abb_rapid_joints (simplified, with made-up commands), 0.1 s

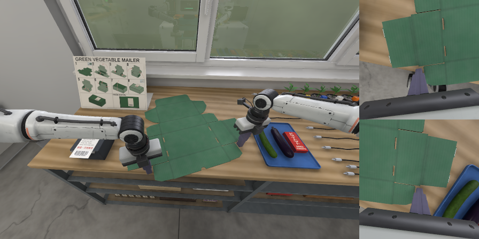R joints 81 47 -98 84 86 -74 20, 512 -291 12, 0 1 -100, 30 -96 -1, 0. L joints 84 36 -106 113 77 -74 97, 383 126 12, 1 -1 -100, 30 -95 1, 0. Torso joints 327. Base. Head 0 45. Camera 150 0 538, 71 0 -71, 0 -100 0
T_ROB_R: MoveAbsJ [80.7,47.0,-98.1,83.6,85.8,-74.3,20.4], v10, fine, tool0;
T_ROB_R: g_MoveTo 0.0;
T_ROB_L: MoveAbsJ [83.5,35.8,-105.7,112.9,76.8,-73.8,97.1], v10, fine, tool0;
T_ROB_L: g_MoveTo 0.0;
Set_torso [326.7];
Set_base [0.0,0.0,0.0];
Set_head [0.0,45.1];

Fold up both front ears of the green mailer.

T_ROB_R: MoveAbsJ [80.6,46.8,-97.9,84.7,85.8,-74.2,21.3], v80, fine, tool0;
T_ROB_L: MoveAbsJ [83.3,34.7,-105.3,111.9,77.0,-73.5,97.1], v80, fine, tool0;
T_ROB_L: g_MoveTo 0.1;
Set_head [0.1,45.1];
